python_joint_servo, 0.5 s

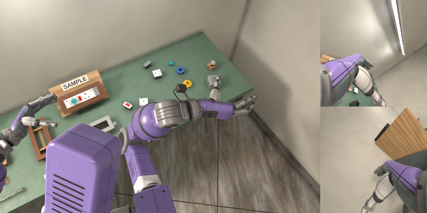R joints 95 -7 24 131 -81 -75 67, 330 -499 567, 62 -78 -12, -79 -62 -5, 96, tips 15 -12 123, 21 106 124, 4 106 125, -13 107 122. L joints 65 44 -13 127 76 -52 90, 480 68 455, 1 -100 -6, -100 -2 3, 96, tips 15 12 123, 21 -106 124, 4 -106 125, -13 -107 122. Torso joints 440. Base. Camera -59 -176 1210, 51 -12 -85, -26 -97 -2
right.servo_j([1.660, -0.116, 0.412, 2.286, -1.412, -1.309, 1.167])
right.gripper.move(0.096)
right.move_thumb(0.015, -0.012, 0.123)
right.move_index(0.021, 0.106, 0.124)
right.move_middle(0.004, 0.106, 0.125)
right.move_ring(-0.013, 0.107, 0.122)
left.servo_j([1.134, 0.761, -0.221, 2.210, 1.332, -0.906, 1.576])
left.gripper.move(0.096)
left.move_thumb(0.015, 0.012, 0.123)
left.move_index(0.021, -0.106, 0.124)
left.move_middle(0.004, -0.106, 0.125)
left.move_ring(-0.013, -0.107, 0.122)
torso.move(0.440)
base.move(0.000, 0.000, 0.000)

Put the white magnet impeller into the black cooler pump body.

right.servo_j([1.662, -0.114, 0.415, 2.284, -1.410, -1.309, 1.166])
left.servo_j([1.138, 0.758, -0.224, 2.210, 1.328, -0.907, 1.578])
base.move(0.013, -0.043, 0.029)
